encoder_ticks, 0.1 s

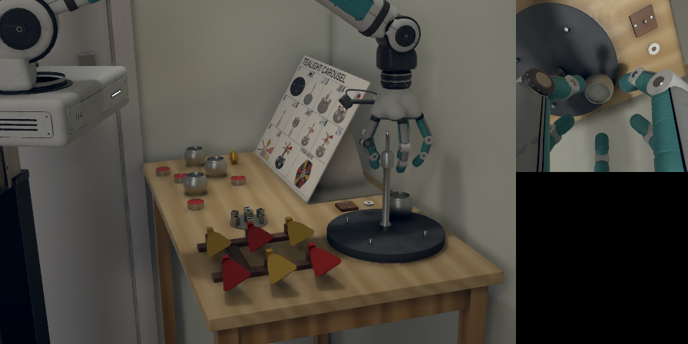R joints -22 60 64 0 56 -12, 696 259 920, 0 0 -100, 83 55 0, 71, tips 0 -43 146, 42 -14 147, 26 36 147, -26 35 147, -41 -13 147. Torso joints 758. Base. Camera 655 -1158 1357, -16 94 -31, 99 16 -3
1797,2732,2775,2049,2681,1917,71,0,-43,146,42,-14,147,26,36,147,-26,35,147,-41,-13,147,758,0,0,2048

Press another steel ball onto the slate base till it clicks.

1766,2652,2863,2049,2674,1847,71,0,-44,146,42,-14,147,26,35,147,-26,35,146,-42,-14,146,758,0,0,2048
